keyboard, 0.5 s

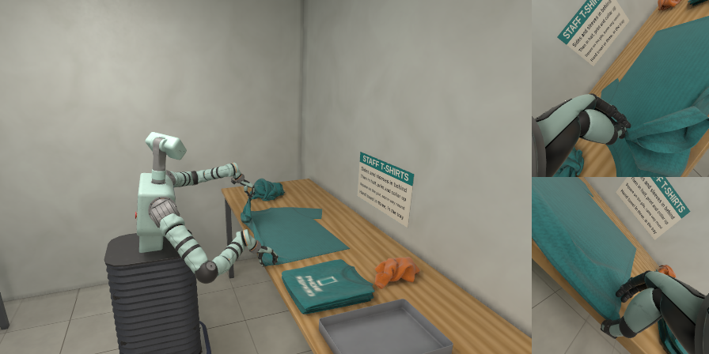R -1 948 1543, 14 99 4, 94 -14 30, 42, tips 13 12 104, 17 67 105, 3 67 106. L -112 786 2031, 0 100 0, -99 0 -16, 0, tips 12 -45 100, 19 -46 105, 4 -40 103. Base. Camera 960, 0 31 95, 100 1 0

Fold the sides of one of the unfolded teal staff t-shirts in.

R> a2 f3 s1 x24 thumb 1 20 -4 index 0 -13 -2 middle 0 -8 -2
